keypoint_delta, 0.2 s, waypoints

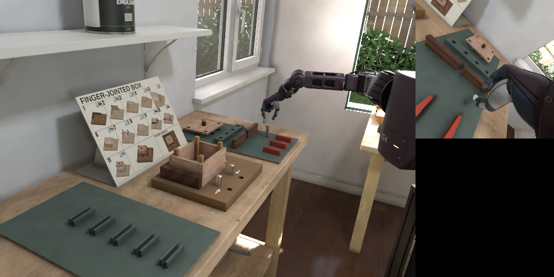R 286 443 1408, -1 100 0, -89 0 46, 15, tips 13 20 104, 13 59 105, 6 36 63, -8 34 55, -18 33 50. Base. Camera 549, 2 37 93, 100 -5 0

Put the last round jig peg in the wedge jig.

R502501506502501500502501501t500500500i500499500m500500500r500500500l500500499 B500500500
